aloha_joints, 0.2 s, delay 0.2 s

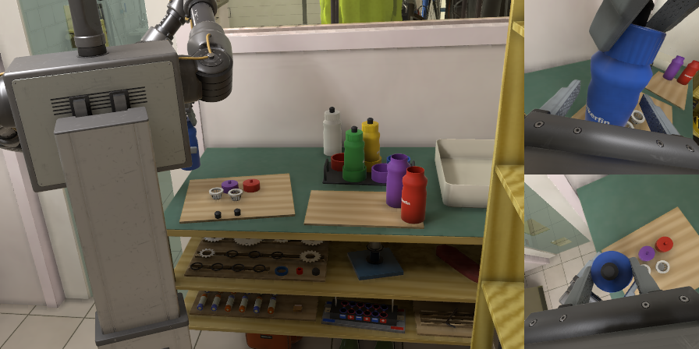R joints 119 9 -130 133 -73 -17 60, 482 -222 272, 45 -28 -85, -53 -85 0, 56. L joints 63 5 -108 85 14 -4 -115, 483 -223 188, 18 -97 -18, -98 -18 -1, 96. Torso joints 927. Base. Camera -1217 -57 830, 88 -21 -41, -26 -96 -7
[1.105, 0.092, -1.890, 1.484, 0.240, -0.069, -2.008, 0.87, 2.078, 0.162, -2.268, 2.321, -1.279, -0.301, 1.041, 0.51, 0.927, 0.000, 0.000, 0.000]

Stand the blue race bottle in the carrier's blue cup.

[1.122, 0.233, -1.901, 1.651, 0.248, -0.087, -2.030, 0.87, 2.106, 0.320, -2.302, 2.296, -1.273, -0.310, 0.887, 0.42, 0.927, 0.000, 0.000, 0.000]
